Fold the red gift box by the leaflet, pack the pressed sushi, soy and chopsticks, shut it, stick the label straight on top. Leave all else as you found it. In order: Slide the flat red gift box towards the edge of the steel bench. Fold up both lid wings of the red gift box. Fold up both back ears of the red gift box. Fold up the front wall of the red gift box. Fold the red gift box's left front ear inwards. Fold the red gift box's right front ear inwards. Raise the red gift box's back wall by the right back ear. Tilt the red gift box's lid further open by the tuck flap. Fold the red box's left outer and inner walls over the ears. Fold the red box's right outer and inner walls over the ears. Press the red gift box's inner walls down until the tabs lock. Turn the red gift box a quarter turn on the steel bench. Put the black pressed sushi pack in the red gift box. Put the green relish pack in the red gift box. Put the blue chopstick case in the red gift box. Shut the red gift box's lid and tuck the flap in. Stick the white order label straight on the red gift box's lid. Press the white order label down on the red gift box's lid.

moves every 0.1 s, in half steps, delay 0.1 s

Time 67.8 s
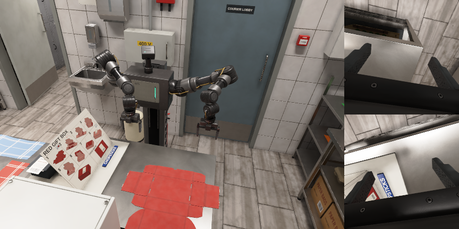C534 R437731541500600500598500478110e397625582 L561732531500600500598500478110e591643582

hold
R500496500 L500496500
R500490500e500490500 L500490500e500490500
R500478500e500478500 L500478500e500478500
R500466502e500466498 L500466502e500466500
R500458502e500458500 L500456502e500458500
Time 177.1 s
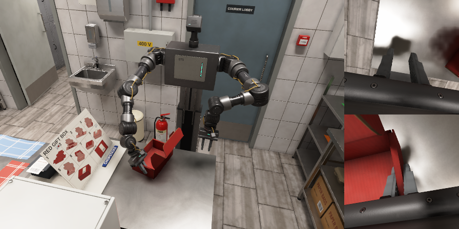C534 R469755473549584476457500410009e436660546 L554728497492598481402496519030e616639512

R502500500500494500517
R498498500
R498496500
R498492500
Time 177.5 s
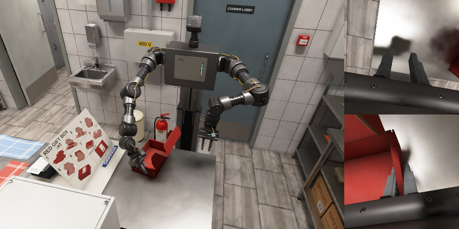C534 R470755473551584480464500407013e439662546 L554728497492598481402496519030e616639512

R498492500
R498494500
hold
hold
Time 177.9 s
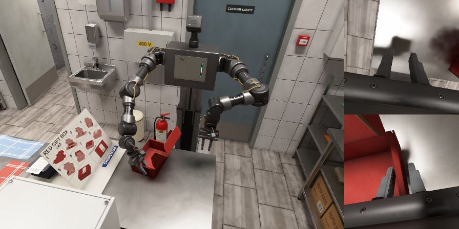C534 R469754473551584480464500407026e438661546 L554728497492598481402496519030e616639512

hold
hold
R493472504
R485444507
R479424506
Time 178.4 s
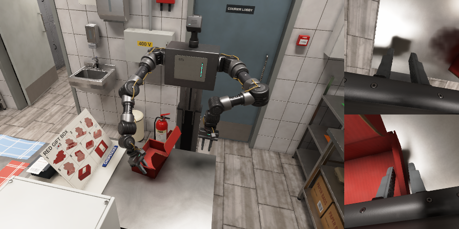C534 R468751474551584480464500407026e437659546 L554728496492598481402496519030e616639512

R480422512500500500504e449436509
R486406519500500502500e441426520
R494390532501500506500e436410527
R499396555500500512500
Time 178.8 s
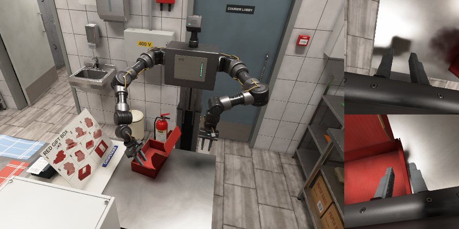C534 R465735476550584480463499407030e426645548 L554728496492598481402496519030e616639512

R502412577500500518500
R502430598499502525500
R502436608498502531500
R503436614499506537500
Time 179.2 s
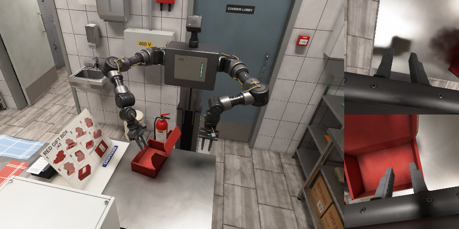C534 R465718491538590478463493408030e414627555 L554728497492598481402496519030e616639512

R505432613502510540500
R505426613505514542500e532394508
R505422613504516540500e546390505
R507420611504514530500e544396513
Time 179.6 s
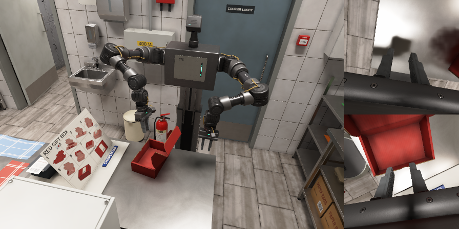C534 R466705513513596477459484410030e412609560 L554728497492598481402496519030e616639512

R510418606506512519500
R506428589506510509500
R504446567
R503472536
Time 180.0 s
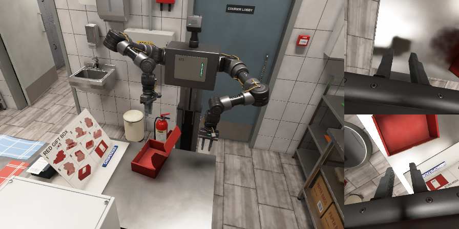C534 R467691530500598478455480413030e418591564 L554728497492598481402496519030e616639512

hold
hold
R502500498
hold
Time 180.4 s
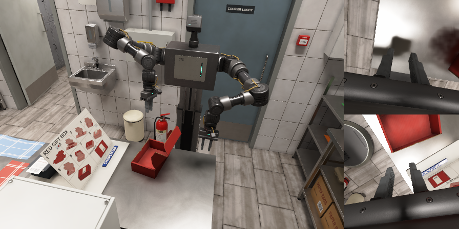C534 R467687535500598479454481413030e418588567 L554728496492598481402496519030e616639512

B500500501
B500500506
B500500512
B500500519
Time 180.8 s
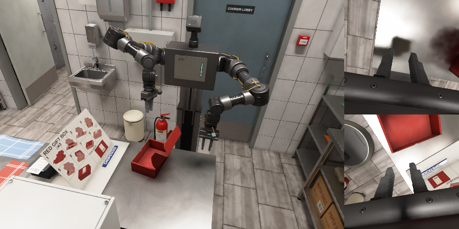C534 R468687534500598479455481413030e419587566 L555727497493598480402496518030e617639512

B500500526
R504500499 B500500532
L502500502 B500500538
L502500502 B500500543
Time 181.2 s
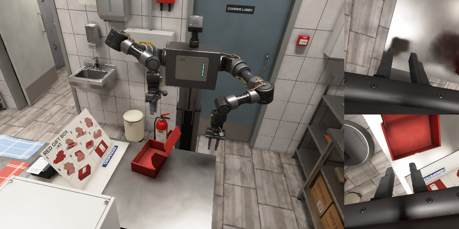C534 R475687530501598479461481410030e424587558 L564728498494598480401496511030e625639518

B500500550
R502500500 B500500554
B500500559
B500500564
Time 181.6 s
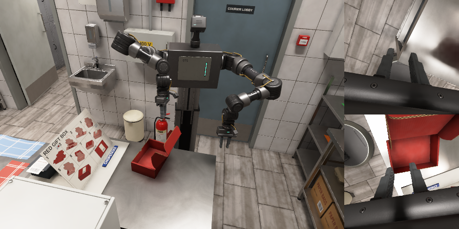C534 R493688521505598480476481405030e436588543 L586728504497598479400496495030e640639531

L502500502 B500500569
L502498502 B500500573
B500500577
R502498500 B500500579
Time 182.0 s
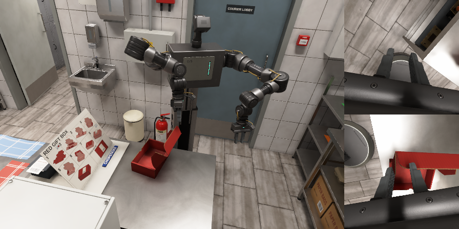C534 R517688514509598481496481402030e456588525 L611728517501598479403496475030e659639554

R502498501500498500500 L502500501 B500500582
B500500586
L501500503 B500500588
B500500589
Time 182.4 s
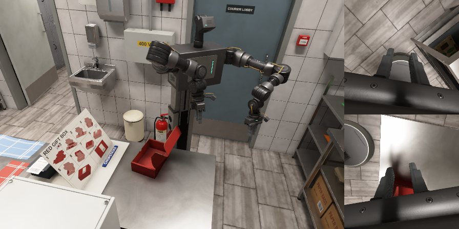C534 R546687513513598484520481404030e484588509 L637728538506598480412496453030e675639584

B500500590
B500500591
B500500590
B500500589
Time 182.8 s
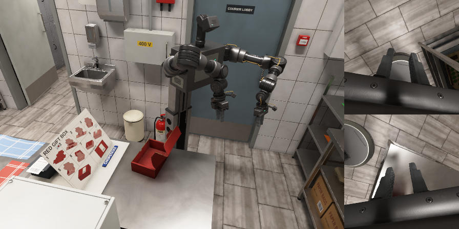C534 R577687519517598488544481412030e518588499 L659728567511598482427496432030e683639621

B500500587
B500500587
B500500585
B500500583
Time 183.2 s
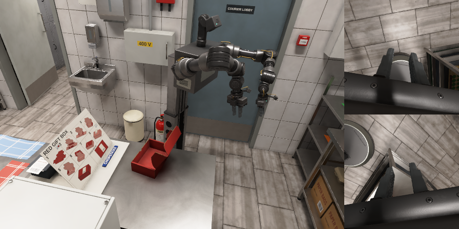C534 R605687533519598492565481426030e552588499 L672728600515598486446496416030e682639659

B500500579
B500500575
B500500571
R497500499 B500500568
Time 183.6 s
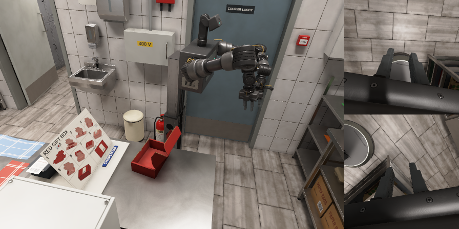C534 R626687551520598497580481442030e583588506 L677728631518598489467496406030e672639691

L499500498 B500500563
L499500498 B500500559
B500500553
B500500548
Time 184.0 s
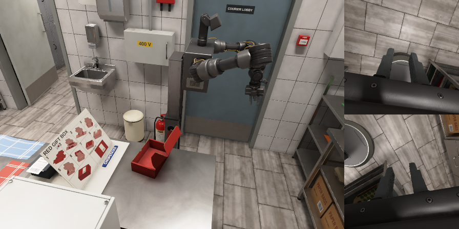C534 R640687568521598500589481457030e606588517 L675728656520598493484496401030e660639715

L500498498 B500500542
R498500498 B500500536
B500500530
R500500496500502500500 L500500498 B500500523
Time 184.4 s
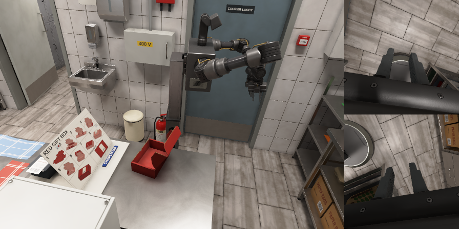C534 R647687581521598503593481468030e621588526 L672728672520598495496496400030e649639730

B500500517
R500500496 L500500496 B500500510
R498500498
B495500500
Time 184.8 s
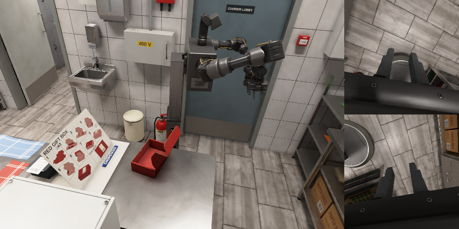C534 R649687585520598503594481472030e626588531 L670728678520598496500496400030e644639736

B487500499
B478500500
B470500500
B461500500
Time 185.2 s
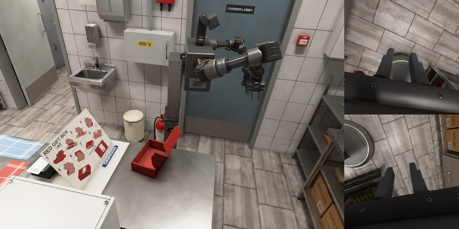C534 R644688585520598503594482471030e622588531 L665728677520598496500496400030e639639735

B454500499
B447500500
B441500500
B436500500
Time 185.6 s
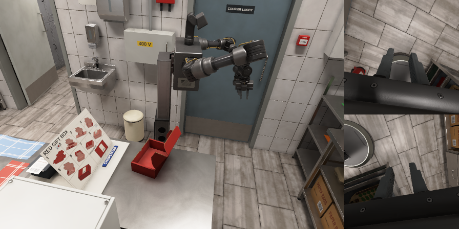C534 R623688586520598503594482471030e603588531 L644728678520598496500496400030e621639736

B432500499
B429500499
B426500500
B426500500
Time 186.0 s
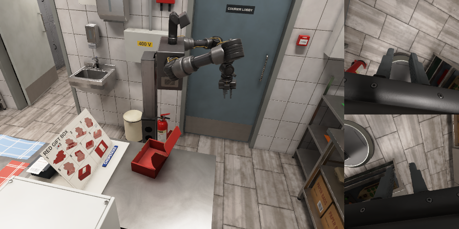C534 R594687586520598503594481471030e576588532 L616728678520598496500496400030e593639736

B425500500
B427500499
B430500500
B434500500
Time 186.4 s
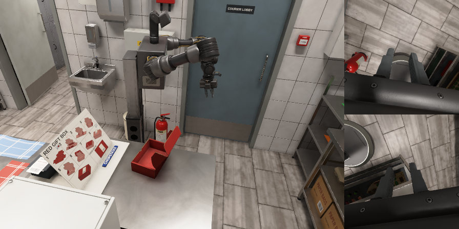C534 R563687586521598503594481471030e545588532 L585727679521598496500496400030e562639737

B437500500
B443500499
B449500499
B456500500
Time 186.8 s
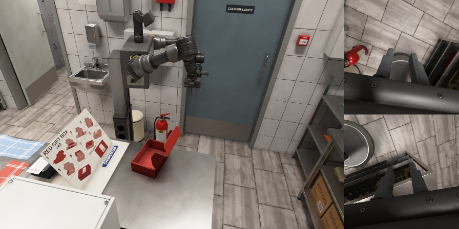C534 R541687587521598503594481471030e519588533 L562727679521598496500496400030e536639737

B464500500
B472500500
B481500500
B489500500
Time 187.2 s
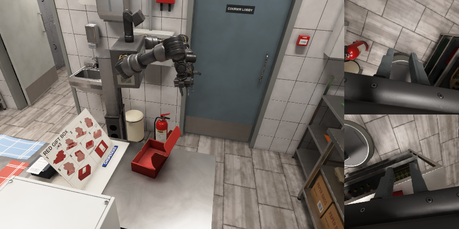C534 R523687587521598503594481471030e503588533 L545727679521598496500496400030e521639737

B497500497
B500500488
B501500474
R500500496 B500500459
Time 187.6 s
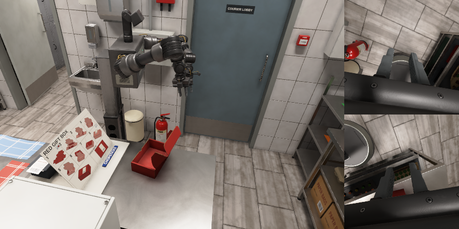C534 R522687585521598503593481469030e499588532 L545728677520598495498496400030e519639736

L498498494 B500500447
B500500437
L497498494 B500500429
R500500498 B500500424
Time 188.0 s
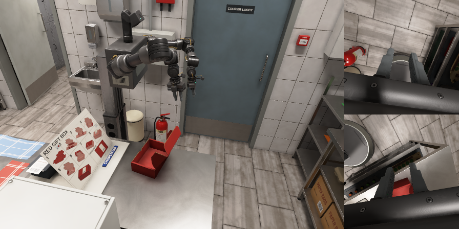C534 R512687568521598500587481455030e483588521 L549728654519598492482496402030e532639720

B500500423
B500500423
B500500425
B500500431
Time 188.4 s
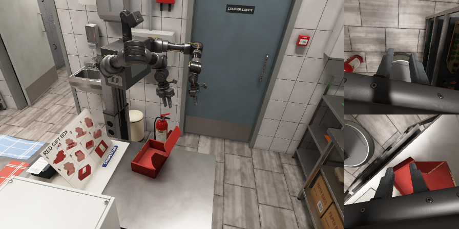C534 R494687547520598495575481437030e455588507 L550728623517598488460496408030e547639691

B500500439
B500500450
R502500503 L502500503 B500500463
B500500476
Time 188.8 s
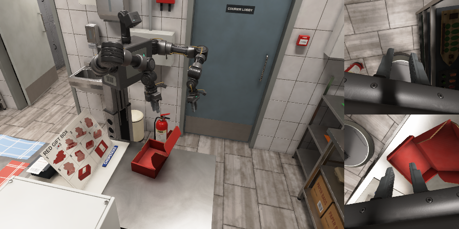C534 R477687534519598492563481425030e431588501 L545728600515598486446496416030e555639665

R503500505 B500500489
L501500504
hold
hold
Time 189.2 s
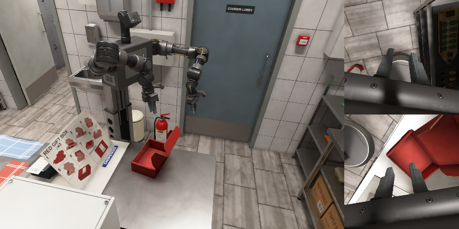C534 R474688533519598491561481423030e425588501 L544728597515598485443496418030e556639659

L500500500
hold
hold
hold
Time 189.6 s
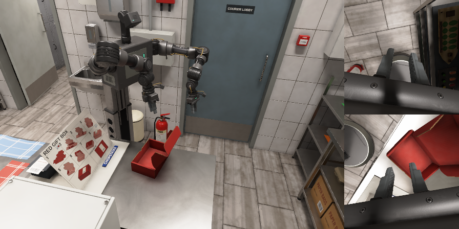C534 R475688533519598491561481423030e426588501 L545728597515598485443496418030e556639660

hold
R486510473498502497540
R471522442495504493540
R452538409495506489540
R441548390495508486540e385582422
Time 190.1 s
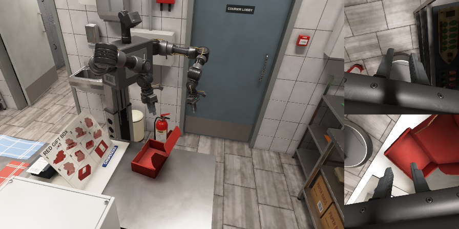C534 R473689529520597490560479423041e422590498 L545728597514598485443496418030e556639660

R434552380495508486540e361602422
R433552378495510486535e350610438
R431548382495510486500e344598461
R429544386495512486500
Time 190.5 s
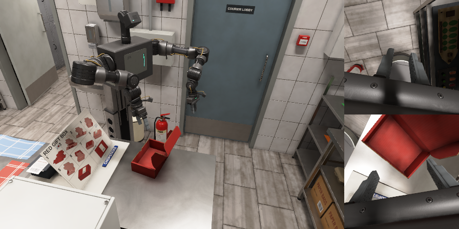C534 R463697509527595486555473421091e397607484 L545728597515598485443496418030e556639660

R427542387495512486500e341592498
R423544385495514486500
R419540383496514483500
R414534387497516482500
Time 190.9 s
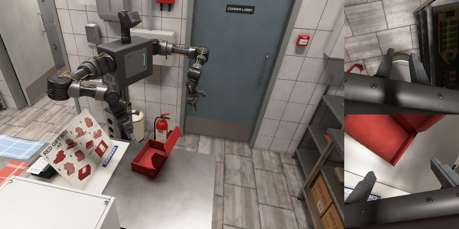C534 R447707484535591481544465417105e366625482 L545728597515598485443496418030e556639660

R412528391499516481500
R410522395499516481500
R404512399500518480500
R395500405502522479500e409536562
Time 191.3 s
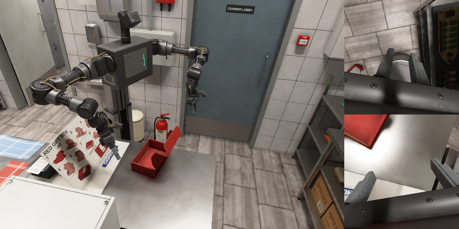C534 R433713465543587477533461414105e342635491 L544728597515598485443496418030e556639660

R390490414504524478500
R385482422504526475500
R380468438509528474500
R374452455511530475500e432530570
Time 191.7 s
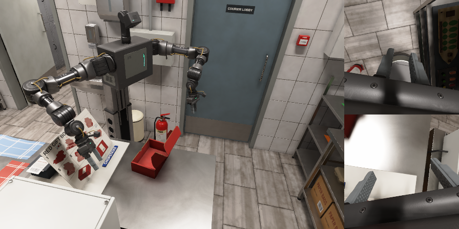C534 R413713447551581471515459410105e326641503 L545728597515598485443496418030e556639660

R375440473514530475500e440532570
R375434486516532474500
R377430497519532474500
R379428506523534477500
